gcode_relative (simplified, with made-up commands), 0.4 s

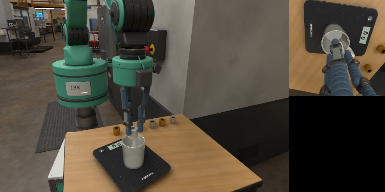R 807 273 993, 0 0 -100, -19 -98 0, 26. Camera 1257 232 1271, -92 15 -37, 15 99 2

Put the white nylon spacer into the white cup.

G91 G1 X0.7 Y1.0 Z-14.6 A0.0 B0.0 C0.0 S22.5
